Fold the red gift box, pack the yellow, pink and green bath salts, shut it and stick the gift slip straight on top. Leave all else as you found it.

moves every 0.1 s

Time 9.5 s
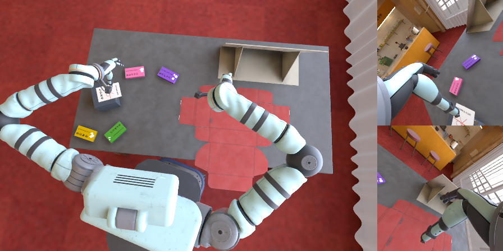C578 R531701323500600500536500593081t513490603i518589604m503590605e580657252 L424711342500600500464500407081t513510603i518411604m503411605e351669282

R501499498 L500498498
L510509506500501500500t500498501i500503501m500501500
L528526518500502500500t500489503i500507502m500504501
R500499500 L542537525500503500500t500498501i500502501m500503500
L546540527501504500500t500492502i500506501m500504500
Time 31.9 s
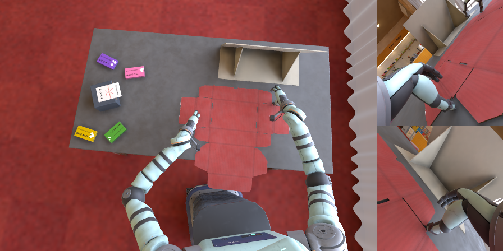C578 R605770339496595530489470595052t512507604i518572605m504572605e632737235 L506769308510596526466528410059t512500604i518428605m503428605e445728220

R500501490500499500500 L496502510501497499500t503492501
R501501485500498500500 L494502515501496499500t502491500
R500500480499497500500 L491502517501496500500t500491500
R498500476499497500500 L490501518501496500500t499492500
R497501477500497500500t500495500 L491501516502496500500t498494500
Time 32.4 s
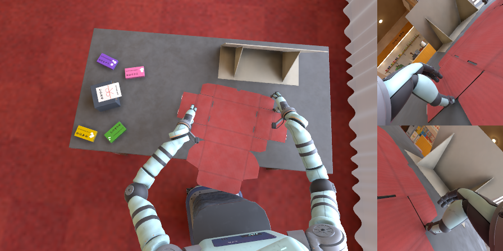C578 R605770330495596529484471594053t514507604i518572605m504572605e636739228 L502770316509596527472528408051t515491605i518428605m503428605e448726223

R496501479500497500500 L492500513502496500500t497496500
R496500484500498500500 L494500508501497500500t497498500
R497500489 L496500505t497500500
R499501494500499500500t500495500 Lt497502500
L499500501t497503500
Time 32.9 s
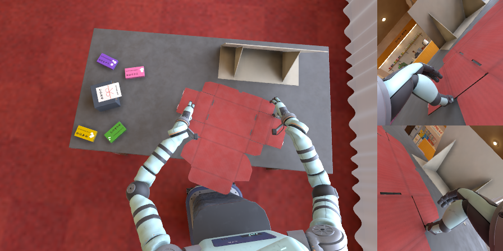C578 R604770324494596529482471594053t514507604i518572605m504572605e639741222 L500770319508596528475529408049t514489605i518428605m503428605e449726225

hold
Rt499495500 Lt497504499
R499501498
R499501496 L498500501500499500500t496505499
R498501492500499500500 L496500503
R497501489500498500500 L496500504501499500500t496505500
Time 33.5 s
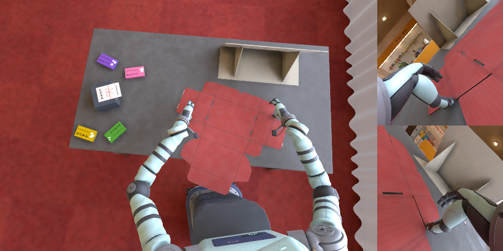C578 R603770322494596528481471594052t512507605i518572605m504572605e640741221 L500770321508596528476529407052t513493604i518428605m503428605e450726225

R496501487500498500500 L496500504501498500500
R494501483500497500500 L494500506501498500500
R492501479500496500500 L493500508501498500500
R488501473500494500500t501494500 L492501509502498500500
R485501468500492500500 L491501510502497500500t498500501
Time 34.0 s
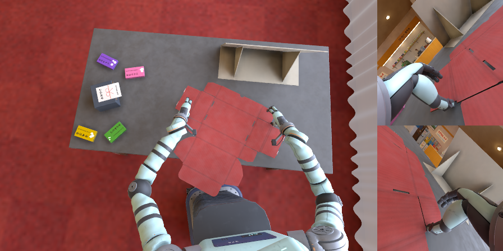C578 R599770311492596528473471592053t511507605i518572605m504572605e643742214 L497769325507595530479531407056t512496604i518428605m503428605e451725227

R482501462500490500500t502494500 L491501511502497500500t498499501
R478501457500488500500 L491501512502497500500t498498501e505496507
R472501452500485501500t503496500 L491502512502497500500t498497500
R468501449500483501500 L492502512502497500500t498496500
R465502447500481500500t504497500 L495502512502498500500t498496500
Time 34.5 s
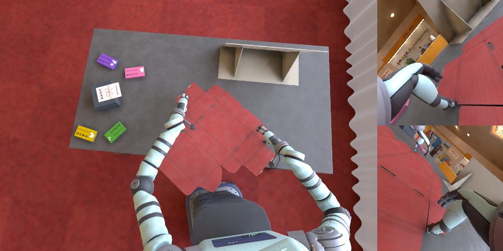C578 R585770286485596525450470581054t511505605i518572605m504572605e649741201 L493769331506595532484532407055t512496605i518428605m503428605e454723230

R462502446499479500500 L497501511502498500500t498496500
R461502448499477501500 L500501510t499496500
R461501451499477501500t505497500 L503501509503499500500t499496500
R463501455499479501500t505498500 L506501509
R465502460499480501500t506498500 L508501508502500500500t501497500
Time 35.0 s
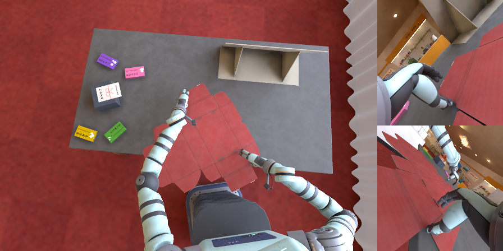C578 R565770260477596517422471555055t511505605i518572605m504572605e653739198 L495769336505594534486535407052t509492604i518428605m503428605e459722233

R469503467500482501500t506499500 L509501508t503498500
R474505473500486501500 L509500507502501500500t504499500
R478505479499489501500t505500500 L509500506t504500500
R481503483499491501500 L509500505t504501500
R485501487500492501500t503501500 L507500504501501499500t504502500
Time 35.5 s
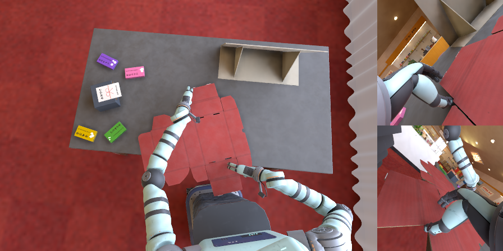C578 R553772248474596511411471536055t516504604i518572605m504572605e651740203 L499769340506593536485536408050t511491604i518428605m503428605e465721237

R489500490500494501500t502502500 L506500503
R491500493500496501500t500502500 L506500502t504502501
R493499496500497501500t500502500 L505500501501500500500t504503501
R496499497t499502500
R499499498t499502500 L500500500t504503500
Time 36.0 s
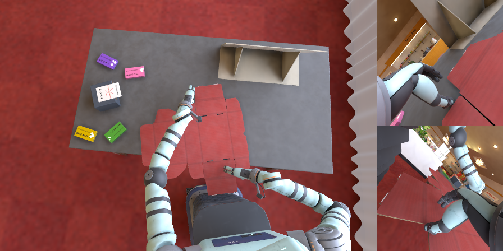C578 R550772246472596510410471531054t515505604i518572605m504572605e649741205 L501769341506593536484537408051t512492605i518428605m503428605e467720238

R502494498t498502500 L498497501t504503500
R504488497t498502500 L496493502t503503500
R503481497500501500500t498502500e503498501 L496484501501499500500t500502500
R502476500t499500500e501498505 L497477497t498500500
R503476511500503500500 L497477486500502500500t497499500
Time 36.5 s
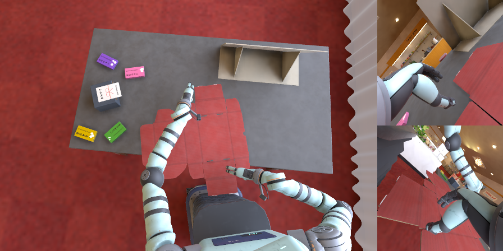C578 R551763246472596510410471533052t513507604i518572605m504572605e651739206 L500762341506593537484537409054t514494605i518428605m503428605e464719238

R504480525500506500500 L497480472500506500500
R504487542501509501500 L497487456499510500500e456503476
R505492555501512501500 L497493443498513500500e452502469
R507494560501513501500 L497496436498514500500e453500466
R507495561502513501500 L497497435498514500500e457495465
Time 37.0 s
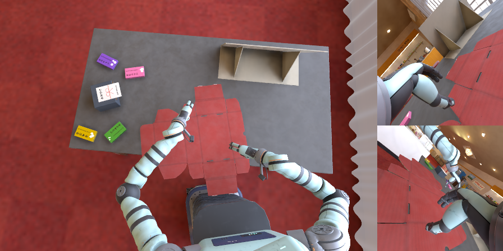C578 R554758273473595516419469549052t513507604i518572605m504572605e648737217 L499757314512593534465536413053t513494605i518428605m503428605e441721223

R506496561502514501500 L499497436498514500500e462491467
R505496561502514501500 L501498437498514501500
R502498559502513501500 L505501439498514501500
R498500557502513501500 L509501442498513500500
R493502554502513500500 L512503445498513500500
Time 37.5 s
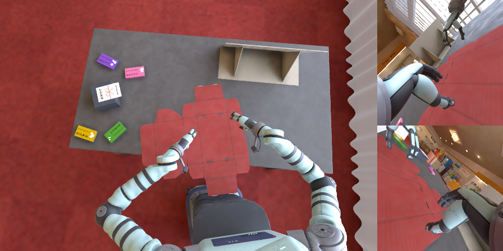C578 R555757306476594524434466567052t513507604i518572605m504572605e636737231 L501757281518594528445533424053t513494605i518428605m503428605e425717205

R489503552502513500500 L516505447498512500500
R487504552502513501500 L519506448498512500500
R486505551502512501500 L519506448498512501500
R485506550502512500500 L519505448498512501500
R485505549502512500500 L519505450498512500500
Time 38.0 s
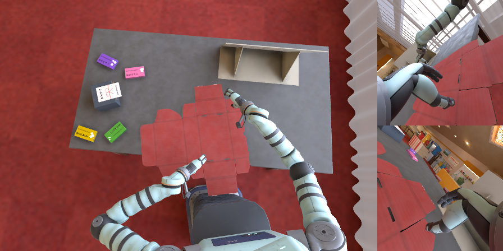C578 R547760335481593530451464579052t513507604i518572605m504572605e615734245 L511761253522595521429531437053t513494605i518428605m503428605e421718195

R487504543502511500500 L517505455498511500500
R489504536502509500500 L515505462498509500500
R492502526502507500500 L511503472499506500500
R495501516501505500500 L508501481499504500500
R498500508 L505500489
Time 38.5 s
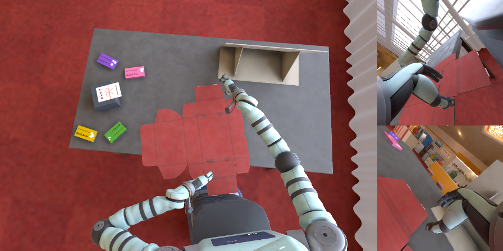C578 R542762351484593533462463585052t513507604i518572605m504572605e598725254 L517763237524596517422529445053t513494605i518428605m503428605e421721189

L502499496500501500500
L501499499
hold
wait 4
L501499500
hold
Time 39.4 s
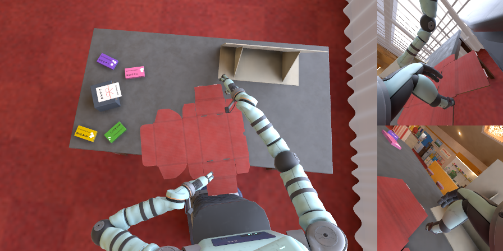C578 R542762351485593534462463585052t513507604i518572605m504572605e597724254 L518763237524596517421530446053t513494605i518428605m503428605e421721189

L501499499
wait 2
R506504497500501500500 L502507500
R510510495 L502516500
R509510496 L502516500500501500500
R505509497 L502512500
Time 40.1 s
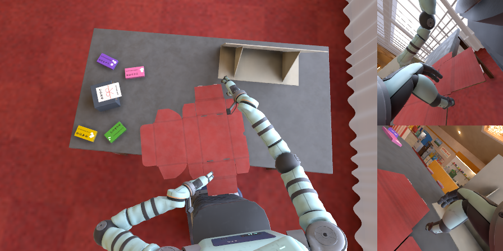C578 R545766350485593534463463585052t513507604i518572605m504572605e598727253 L518769237525596516421530446053t513494605i518428605m503428605e423724188

R502508497 L501509500
R500507497 L501507500
R497503495 L504503503
R495500492500499500500 L507500506
R494500491499498500500 L507499507
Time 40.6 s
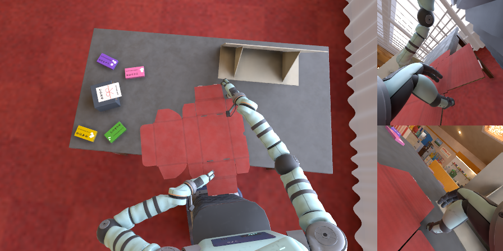C578 R544769348485593534462463585051t512508604i518572605m504572605e598728252 L520772239525596516421530447053t513494605i518428605m503428605e425726189

R494500491t501498500 L506499507
R498500494 L501499506
R502500497t501496501 L495499504500498501500
R505500498t502495501 L489499505500495501500
R508500498500501500500 L485498507500493500500
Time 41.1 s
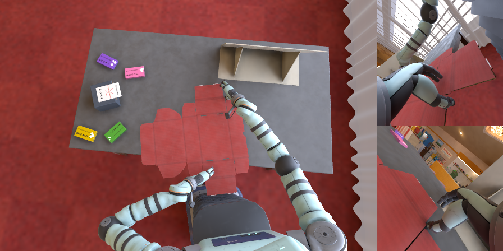C578 R543769346485593533461464585049t513510605i518572605m504572605e599730251 L518772243523596517423529444053t513494605i518428605m503428605e425726190

R512500497t500493500 L480498511500491500500
R514500495499501499500 L474499514500488500500
R515501493t498493499 L469499516501486500500
R516501490499500500500t497493499 L465499518501484500500
R515501487498500499500t497493499 L464498519500484501500
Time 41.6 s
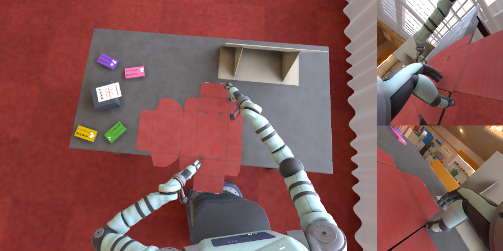C578 R550769343486594532462465586052t515508605i518572605m504572605e605733248 L503772251520596522438530427053t513494605i518428605m503428605e421723182

R514501486498499499500t497493499 L465498519500484501500
R511501486t497493500 L469499518501486500500e498497492
R509501486499499499500 L474499516501488500500
R507501488498499499500 L480499513500490501500
R506501490 L485499510500493501500
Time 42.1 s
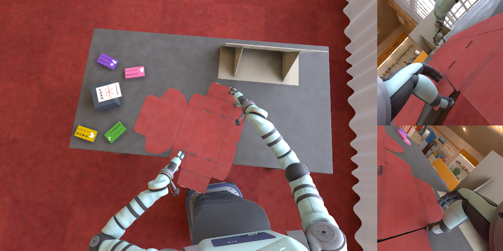C578 R555769337487595528460469586054t512506605i518572605m504572605e611736243 L486772260513596526457529414053t513494605i518428605m503428605e420722177

R505501493499499500500 L490498507500495500500
R503501495t500495499 L494498505500496500500
L497499502
R502501498 L499498500
Rt501495500 L498493499
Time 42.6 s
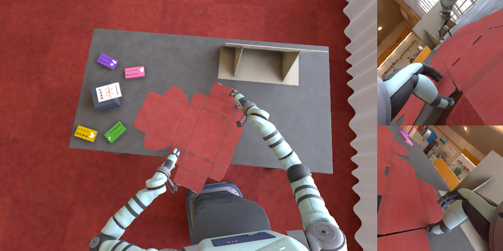C578 R556770335487595527459470586053t511506604i518572605m504572605e613737242 L482772263512596526462529412053t513494605i518428605m503428605e420722177

L496488498501499501500
Rt501495500 L496484498501498501500
L496482500500498500500
Rt501495500 L493485505500497499500
L488490510500495500500
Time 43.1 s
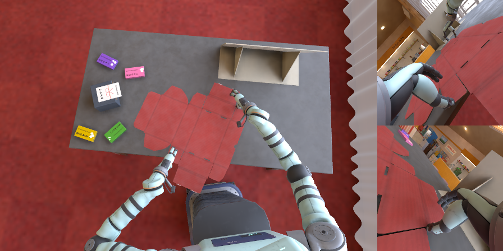C578 R556770335487595527459470586053t512506604i518572605m504572605e613737242 L479765263511596527466530411053t513494605i518428605m503428605e417717176

Rt502495500 L484495514500493500500
L482499517500492500500
L482500517500492500500
L482500517500492501500
L483500515500493501500
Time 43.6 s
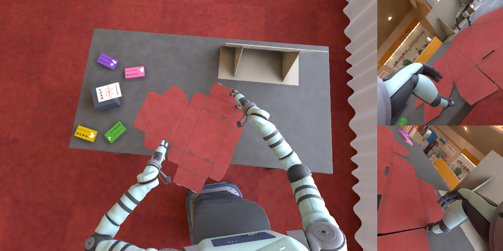C578 R556770335487595527459470586053t512506604i518572605m504572605e613737242 L469765273507596528479529407053t513494605i518428605m503428605e418718179

L486500512500494500500
L490499509501495500500
L494498506501497500500
L498499502500498501500
L500499500
